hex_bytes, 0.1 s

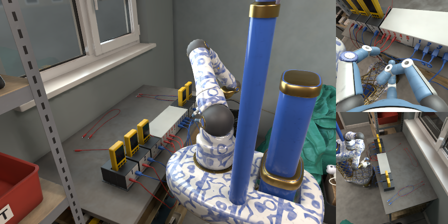R 119 600 1072, -80 56 -22, 24 63 74, 35, tips 0 -38 141, -18 -10 95, -15 9 147. Base. Camera 1501, -2 47 88, 100 4 0

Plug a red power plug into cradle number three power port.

86D7DC87C7E27F17C3C20800800800800800800800800800800800800
